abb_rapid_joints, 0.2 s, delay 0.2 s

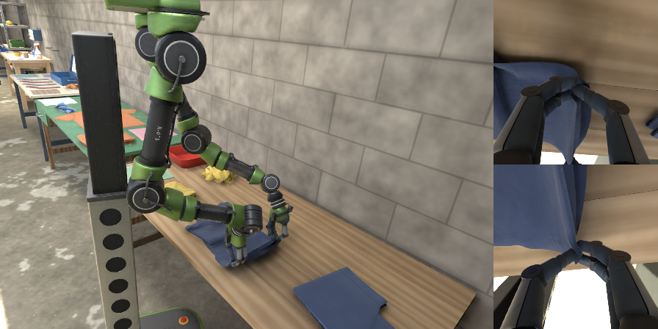R joints 6 -21 95 37 -93 62, 282 -177 62, 0 1 -100, 30 -96 -1, 0, tips 0 -5 141, 12 9 145, -12 8 145. L joints -32 18 52 35 -43 123, 500 -89 58, 0 1 -100, 36 -93 -1, 0, tips 0 5 142, 12 -8 144, -12 -9 144. Torso joints 833. Base. Camera -70 -1042 850, 36 84 -39, 93 -37 7
T_ROB_R: MoveAbsJ [6.3,-20.7,95.5,36.6,-92.8,62.4], vmax, fine, tool0;
T_ROB_R: g_MoveTo 0.0;
T_ROB_R: Set_thumb [0.0,-4.9,141.1];
T_ROB_R: Set_index [11.5,9.1,144.8];
T_ROB_R: Set_middle [-11.5,8.1,144.6];
T_ROB_L: MoveAbsJ [-31.9,18.3,52.3,34.8,-42.7,122.5], vmax, fine, tool0;
T_ROB_L: g_MoveTo 0.0;
T_ROB_L: Set_thumb [0.0,4.7,141.7];
T_ROB_L: Set_index [11.5,-8.3,144.5];
T_ROB_L: Set_middle [-11.5,-8.6,144.0];
Set_torso [833.4];
Set_base [0.0,0.0,0.0];

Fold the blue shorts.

T_ROB_R: MoveAbsJ [-5.0,-25.5,108.7,38.9,-92.3,76.7], vmax, fine, tool0;
T_ROB_R: g_MoveTo 0.3;
T_ROB_R: Set_thumb [0.0,12.9,131.0];
T_ROB_R: Set_index [11.5,-8.6,135.7];
T_ROB_R: Set_middle [-11.5,-9.0,135.8];
T_ROB_L: MoveAbsJ [-28.5,9.6,73.2,31.2,-54.7,127.5], vmax, fine, tool0;
T_ROB_L: Set_thumb [0.0,-14.1,130.5];
T_ROB_L: Set_index [11.5,7.7,136.8];
T_ROB_L: Set_middle [-11.5,7.5,136.2];
Set_base [0.1,0.1,0.0];
